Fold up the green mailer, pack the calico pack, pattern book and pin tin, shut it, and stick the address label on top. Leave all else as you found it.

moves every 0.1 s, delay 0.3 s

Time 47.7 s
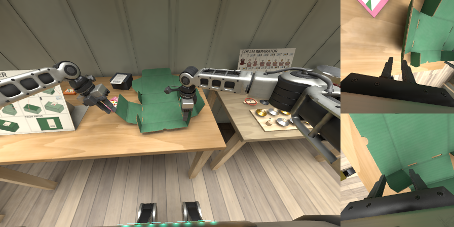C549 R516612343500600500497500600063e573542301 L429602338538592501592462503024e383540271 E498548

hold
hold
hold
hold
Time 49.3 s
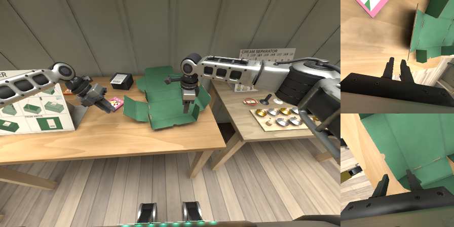C549 R516599344498600502505499600048e576537301 L429597339543590504590457505019e382540269 E498548

R514483525502538510491 L535484513505492510500
R515489524501538510500 L543491516505495509500
R516494523500537510492 L549497518506497508493
R516496523499537511500 L552500518506498508500
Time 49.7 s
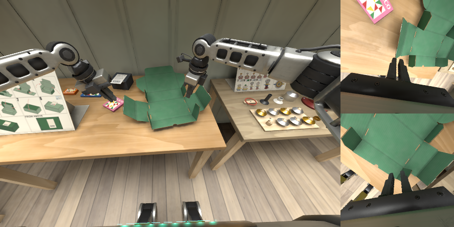C549 R521586354489599511554497584018e581531300 L437584343525595516594472519007e384533273 E498548

R515496521499535510500 L548499517505499508500e541492531
R510497513500522506500 L529499510
L509499503502500501500
R499500500 L500500500
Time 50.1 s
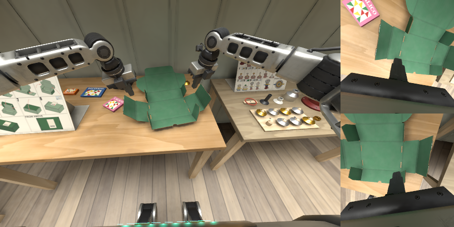C549 R528582364482597519591509541000e584532299 L457582350511596525596483523000e398531287 E498548

hold
R500501500500500500500 L500501500
R500500500
hold
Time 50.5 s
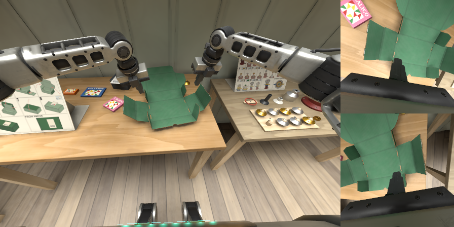C549 R531582368481596522596514522000e585533298 L465582353507596528596486523000e405529292 E498548

L499501500
hold
hold
hold
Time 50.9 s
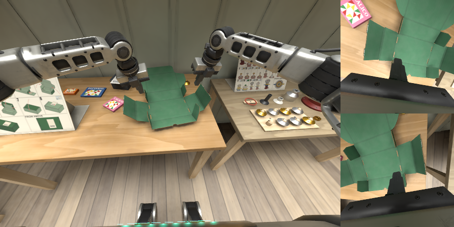C549 R531582368481596522597514522000e585533298 L465582353507596528596486523000e405529292 E498548

R483513503e486503506 L514513510
R466526505e473509510 L528526519
R461535506e467514511 L532535522
R466537506e467517509 L528536521
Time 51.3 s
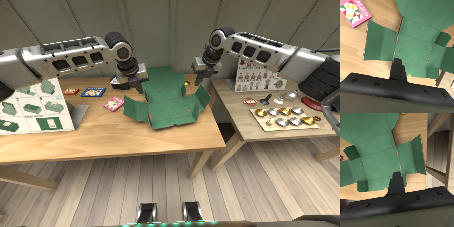C549 R530582368481596523597514522000e585533298 L465583353507596529596486523000e404529292 E498548

R474538506e471519505 L521539517
R483542506e475520502 L513542513
R489545507e476521500 L507545510
R493544507 L504545509
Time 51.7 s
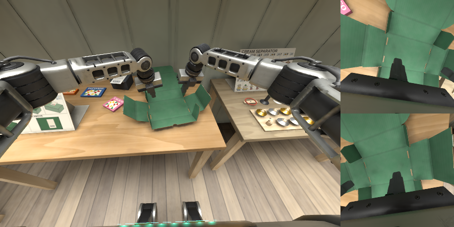C549 R514597371481596522596514522000e572538303 L478597362507596528596486523000e419536298 E498548

R496537504 L502539506
R497530503 L501530504
R499523502 L501523502
R499517500 L501518500
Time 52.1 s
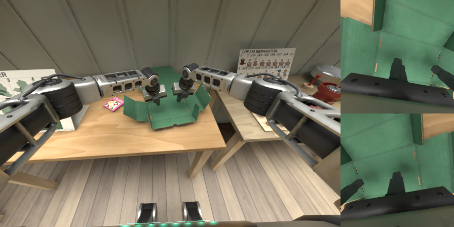C549 R510616373481596522596514522000e560547303 L480617366507596528596486523000e429546299 E498548

R500509495 L500510496
R500503490500502500500 L499503490500502500500
R500502482500503500500 L499504483499503500500
R500502475499504500500 L498504478499504500500
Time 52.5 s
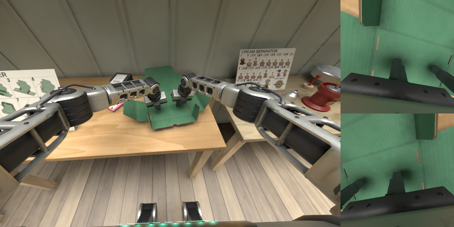C549 R509625374481596522596514523000e554553301 L481625367507596529596486522000e433552298 E498548

R500502471499505500500e527497497 L498504475499505500500e480497497
R499502471499505500500e523496497 L498504474499505500500
R499503470499504500500e520498496 L498504474499504500500
R499502471499504500500e517500496 L498504474498504500500
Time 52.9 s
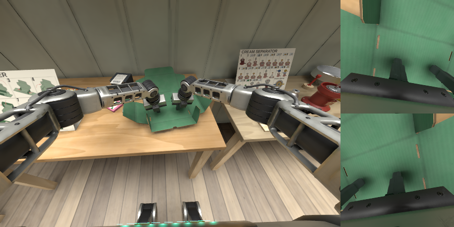C549 R509625365482596524597514518000e563553301 L480625360509595529597486517000e427552297 E498548

R499502471499505500500e515500496 L498504474498505500500
R499502471499505500500 L498504474498505500500
R499502472499504500500 L498504474498504501500
R499502474499504501500 L499504476499504501500
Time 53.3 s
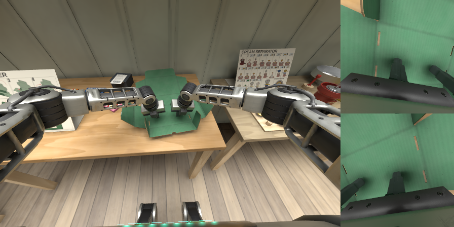C549 R509625353484595525598514511000e573552299 L480625350511595528598486511000e419550295 E498548

R500502479499504501500 L499504481499504500500
R500502485 L499504486
R499502492 L499504492498501500500
hold
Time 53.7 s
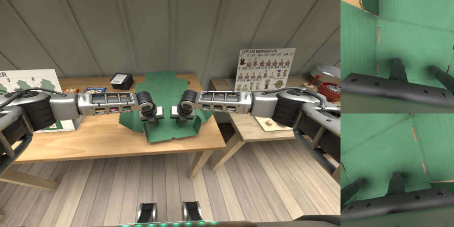C549 R508625342485595526599514504000e578552297 L479625341512595528599486504000e413550293 E498548

hold
hold
R502482501498496499500
R505462502496491499500e509476504
R511452503495490501500e516471501 L499503498
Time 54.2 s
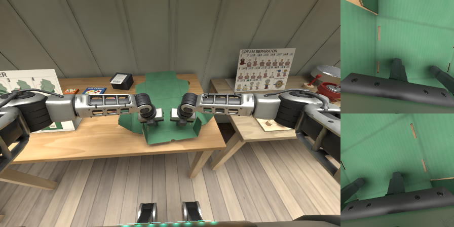C549 R508625339485595526599514503000e580553297 L479625338513595527599486503000e412550292 E498548

R517454500493491502500
R529460495491494504500
R539468491490496505500
R545484487489497506500
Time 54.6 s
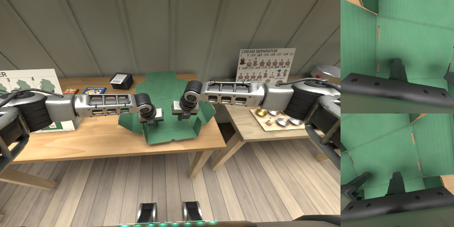C549 R511612339483597520598514512000e584545297 L479625338513596527599486503000e412550292 E498548

R545500484490498506500
R539514484492498505500
R529523488494499504500
R514528494496500502500e506509492
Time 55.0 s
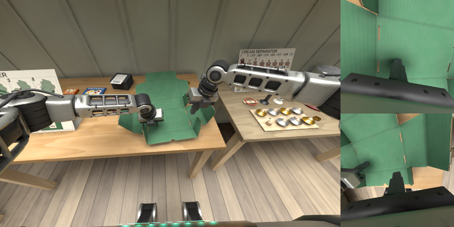C549 R526599335476597504596523516000e598539290 L479626338513596527599486503000e411550292 E498548

R500527498e497508501
R486514500e491504508
R477501499500500500500
R471498496
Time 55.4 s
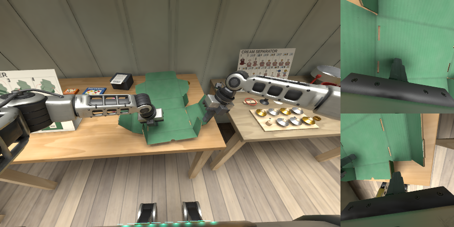C549 R539608330470595495594531515000e606543282 L479625338513596527599486503000e411550292 E498548

R469503491
R472511488500500498500
R477518487501500496500
R483521487502500493500
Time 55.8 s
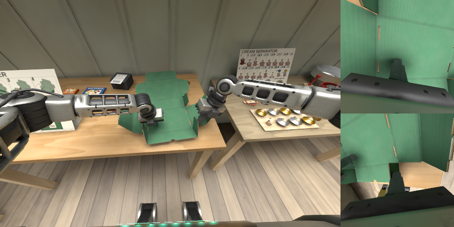C549 R530611329469595495594531516000e601544286 L479625338513596526599486503000e411550292 E498548

R489522489502500491500
R493519493501500491500
R496516496501500493500
R498509498501500496500
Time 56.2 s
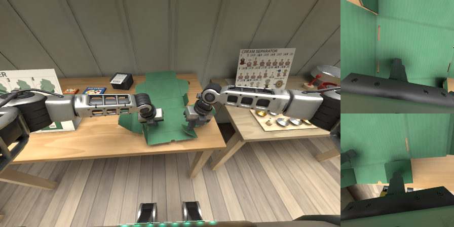C549 R520617323476597496596525516000e594548290 L479625338513596526599486503000e411550292 E498548

R500500500
R504480505499500503500
R508460509500500506500e516480496 L500499499499500500512
R511450508504501505500e523474492 L499483502499500501500
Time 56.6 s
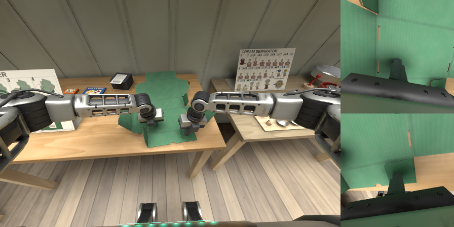C549 R518624321486599498598514516000e589550293 L479625338513596526599486503000e411550292 E498548

R511449502508502502500e521475491 L497466506498502503519
R503456493512502501500 L495453511497510504500
R492466487515502500500 L492451513496520506520
R479479481517503500500 L488456518496531508500
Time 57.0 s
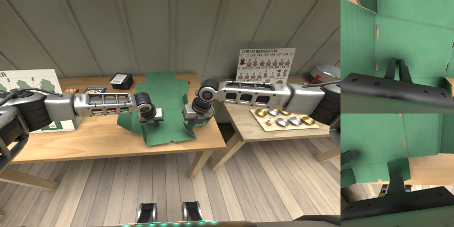C549 R521609323481598500597519516000e595543291 L479623338512596525599487503012e411548292 E498548

R469489476517503500500 L485463521495539510518
R460498475516502500500 L483472523495542510500
R453505476516502500500 L482481524496543508512e513486506
R447511478514502500500e436518526 L482494524496541506500
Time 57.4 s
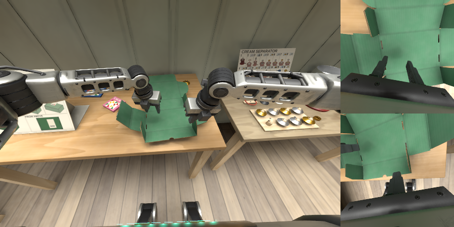C549 R518594318480596522597516516000e599537290 L476603344510598518597495475051e411537295 E498548

R443516481512502500500e427521520 L482505523497538505512
R441519483512502500500e423523511 L483511523497536505500
R444521483512501500500e426522502 L483514522497534505503
R458522490508500500500 L488519516498524503500
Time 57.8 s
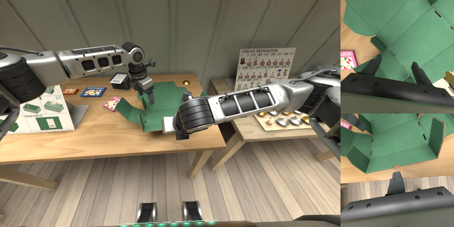C549 R498595308482588544598512517000e578542300 L468594354505600506564501423081e417531298 E498548

R474525498504500500500 L493526508500514502500
R486526503 L498529504
R492523505 L499527502
R497514504500500500500 L500517500500500500500
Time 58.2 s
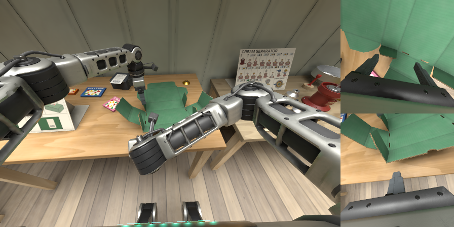C549 R475604301483579558598509516000e548551302 L461600363501600499522499402096e427535300 E498548

hold
hold
hold
hold
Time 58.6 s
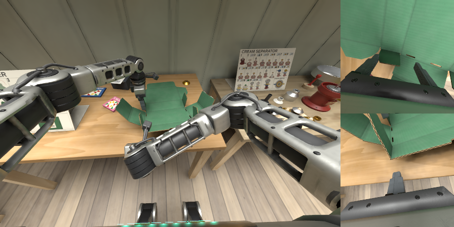C549 R471613303483579560598509516000e544556299 L461610364500600500517500401096e430541300 E498548

hold
hold
L500499501
hold
L501500500
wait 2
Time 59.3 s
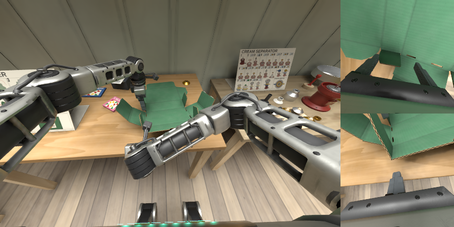C549 R471613303483579559598509516000e544556300 L461610364500600500517500401096e430541300 E498548

R507484490500499500500e503492503
R515467483e508483507
R523461494500499500500
R527465512
R525480530
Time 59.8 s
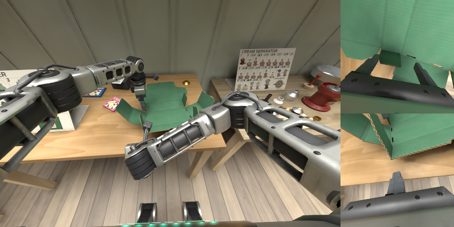C549 R472611301483579559598509517000e545555300 L461610364500600500517500401096e431541300 E498548

R519496539
R513511534e524495499
R508520522
R504526509
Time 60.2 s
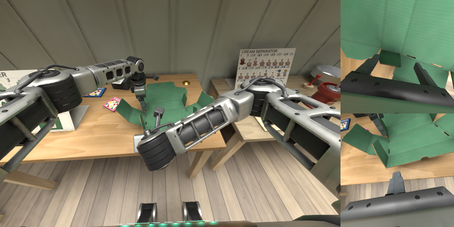C549 R482597305482579559598509518000e557547303 L461611364500600500517500401096e430541300 E498548

R502528501
R501528498
R501527497e498513496
R500523497e497510497
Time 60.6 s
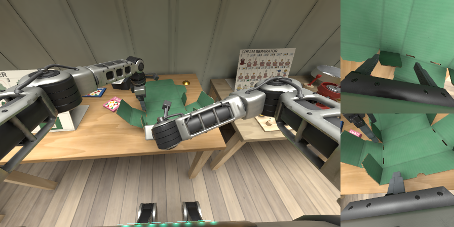C549 R486605315482579559598509518000e564548302 L461610364500600500517500401096e430541300 E498548

R500517498e498509497
R500515498e499508497
R501514497e499508497 L500500499500500500493
R500509498e499505498 L500501496
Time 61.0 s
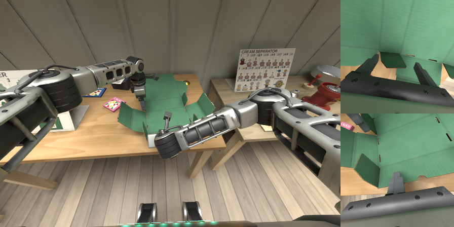C549 R487616314482579559598509518000e563554300 L461611364500600500517500401096e430541300 E498548

R500502499e499501500 L499502493500499500500
R500494496e499498501
R499488493e499496502 L499501498
R498485492e498495502
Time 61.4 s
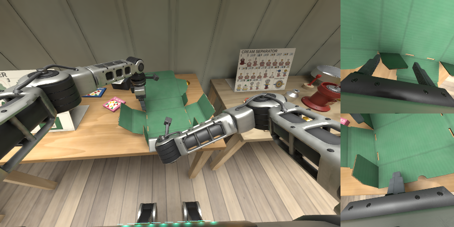C549 R487622313482579559598509518000e563557299 L461611363500600500517500401089e429541300 E498548

R496485490e495496502
R491488485e488500501 L500500500
R485491480e479504500
R479495480e473506499
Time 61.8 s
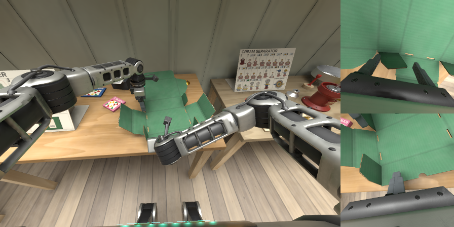C549 R486617311482579559598509518000e562556300 L460611362500600500518500402089e427541299 E498548

R475499484
R475502493
R477504499
R486503501
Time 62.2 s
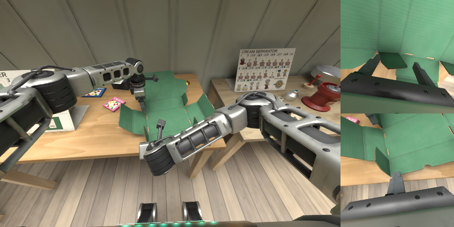C549 R480613303482579559598509518000e554557300 L461611362500600500518500402089e427541300 E498548

hold
hold
hold
hold
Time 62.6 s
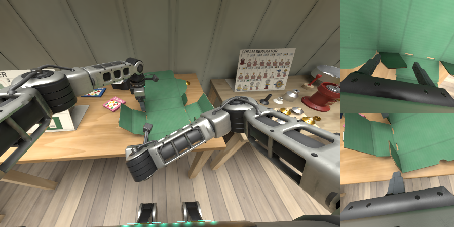C549 R471614302483579559598509518000e545559298 L461611362500600500518500402089e427541300 E498548

R503502503500498500500 L500500500500498500500
R506503506500497500500 L500500500500496500500
R504503509 L500501498
R499502511500499500500 L500501497
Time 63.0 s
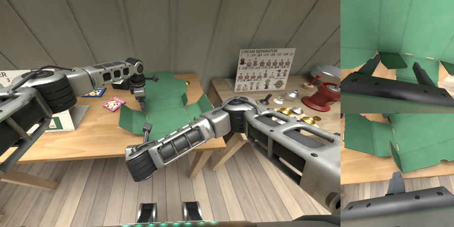C549 R471614302482579559598509518000e545559298 L461611362500600500518500402089e427541300 E498548

R497496514e501492503 L501499494
R497491517e501488505 L502497491
R497490520 L503495486499500500497
R497490523 L504494482
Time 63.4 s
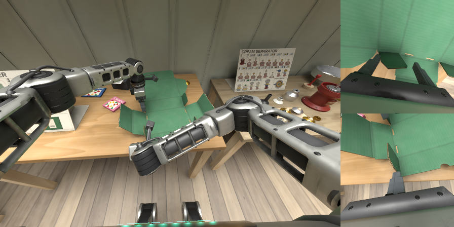C549 R472616305481579558597509521000e549558299 L460611361500600500521500402089e426541299 E498548

R498492525 L505494479497500500496
R498493526 L505496479496500499492
R498495526 L506498480495500499500
R498496522e501493502 L505500481495500499500
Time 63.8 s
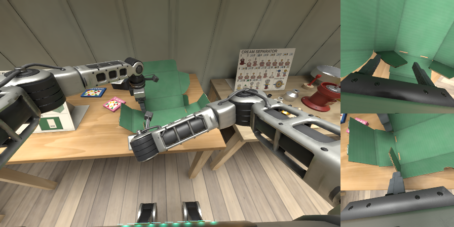C549 R470611312480579558597509521000e549554301 L462608356500600501521501402087e421539298 E498548

R499500515e501494502 L503501488
L501501495
L500501499498500500500
hold
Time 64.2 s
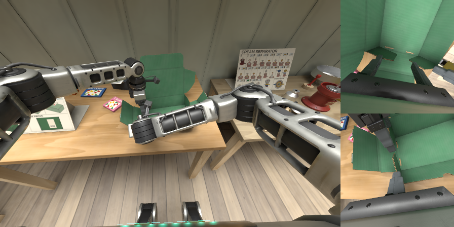C549 R470608322480579558597509521000e550551302 L464607348501600497521496402080e416538297 E498548

hold
L500504501498501500489
L500506504498502499479
L500509505
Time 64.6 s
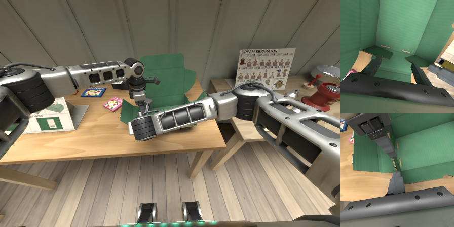C549 R469608323480579558597509521000e550550302 L464606347501600495522495402080e416538297 E498548

L499507505499501500490
L499507504
L500506505499500500491
L500506506
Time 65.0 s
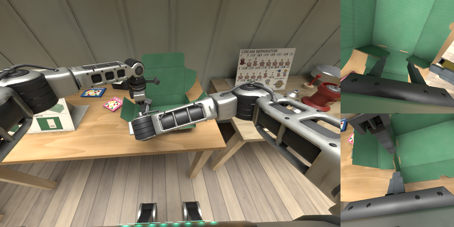C549 R469608323481579558597509521000e550550302 L464608348502600494520494402059e418539297 E498548

R500500501 L500504505500500500500
R499499506 L500501503
R498499512501501500500
R498500515503502501500
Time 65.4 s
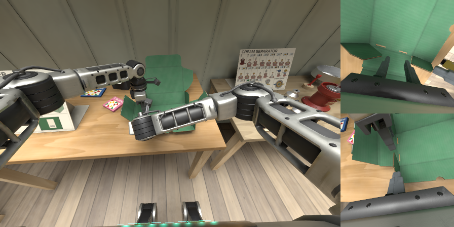C549 R470608323481579559597509521000e550550302 L464610350501600493519492402040e421541298 E498548

R498500515505502501500
R498500515506501501500
R497501516508500502500
R498502515509500502500
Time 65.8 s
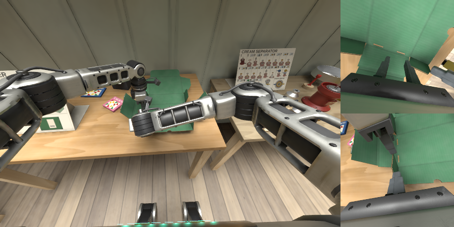C549 R469608328481577560598509519000e550550302 L464610351501600493520493402039e421541298 E498548

R498502513508501502500 L500500500500500500509e500497500
R499501507 L501500498e499497500
R499500502502500500500 L502500495500500500515e497496500
L503500493e496499499
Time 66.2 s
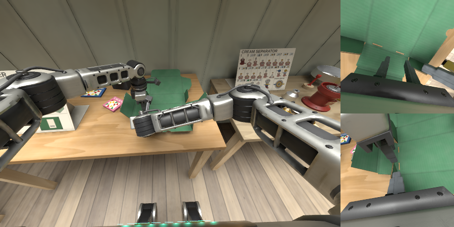C549 R468608334480570569598509519000e549552302 L464610351501600493519493402039e421541298 E498548

R499499501 L504499494
L504501495501500500500
L504503496503500500500
L504503498504500500500
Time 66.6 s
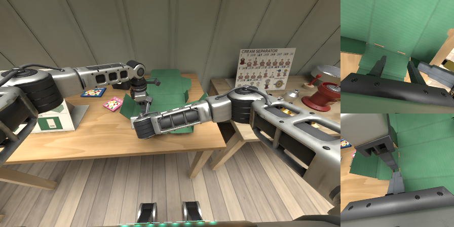C549 R468609336480567572598508519000e548552301 L464610350501600494519494402058e420539298 E498548

L503505498503500500500
hold
L502504497501499499500
hold
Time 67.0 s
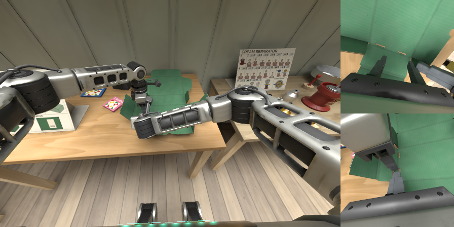C549 R468609336480567572598508519000e548553301 L465610349500600498519498402058e418539297 E498548

hold
R502490496e503492503 L501494499499500500500
R504480492 L501485499499500500503
R505477490 L500480501
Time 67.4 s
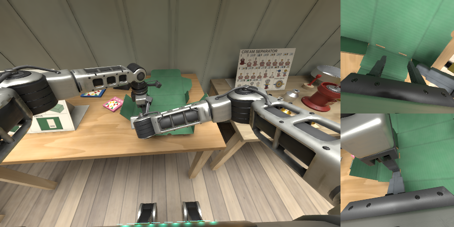C549 R468609336480567572598508519000e548553301 L465611349500600501519500402058e417540297 E498548

R504479487 L498482504500501500518
R504484476 L498486512500504500500
R503489464e497499500 L497489520500507500514
R501495458499501500500e490502499 L497492521500508500500
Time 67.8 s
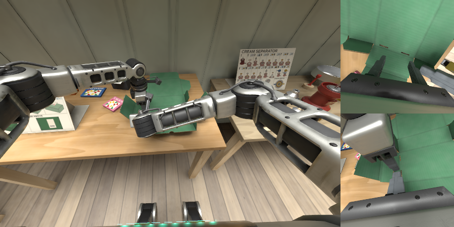C549 R469602333480566572598509519000e550549303 L465606349500600500519500402061e417537297 E498548

R499500457497502500500e485506497 L497495519500507500500
R496507457494504499500e480513494 L498497512500504500500
R494512458491506499500e476517491 L499499505501502500500
R493514458490507498500e474519489
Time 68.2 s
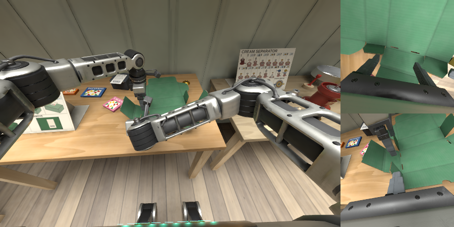C549 R470596320480567572598509519000e549548303 L464601356500600500510500401093e421535299 E498548

R494514461491507498500e475518488
R496509476494504499500
hold
R500500500
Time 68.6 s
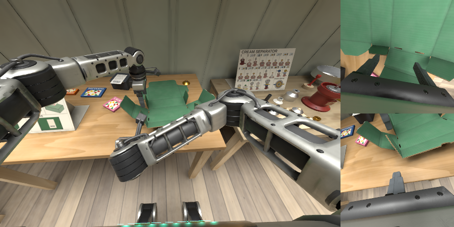C549 R468601301487575565599509510000e539555299 L463600359500600500506500400093e424535299 E498548

hold
hold
B509500500
B525500500
B539500500
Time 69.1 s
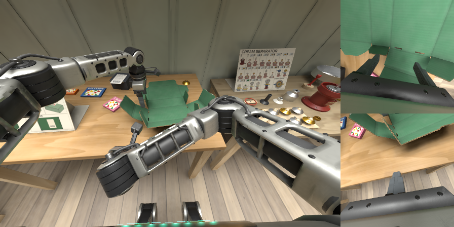C549 R467603295489579561599509506000e535558297 L463600359500600500506500400093e424535299 E498548

B542500500
B535500500
B520500500
hold
